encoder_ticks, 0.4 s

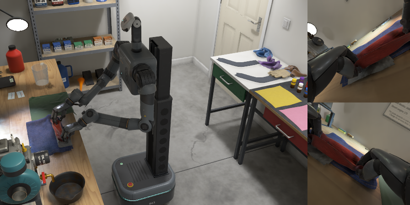R joints 10 31 -43 101 -10 -35 56, 579 -71 22, 33 23 -91, 90 20 38, 0, tips 16 45 121, 24 58 125, 6 57 124, -13 52 121. L joints -3 13 -35 101 -40 -52 63, 554 116 21, 39 2 -92, -91 -16 -39, 0, tips 15 -44 121, 24 -57 125, 6 -55 125, -13 -48 121. Torso joints 675. Base. Camera 637 1774 1366, -31 -77 -56, -93 36 2
2159,2402,1555,3200,1935,1645,2688,0,16,45,121,24,58,125,6,57,124,-13,52,121,2013,2191,1653,3201,1594,1459,2762,0,15,-44,121,24,-57,125,6,-55,125,-13,-48,121,675,0,0,2048

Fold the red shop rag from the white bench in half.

2139,2403,1555,3214,1923,1641,2689,0,21,71,106,22,36,115,6,48,119,-13,52,121,1993,2193,1648,3215,1587,1456,2763,0,21,-71,106,22,-33,114,6,-45,119,-13,-48,121,675,0,0,2048
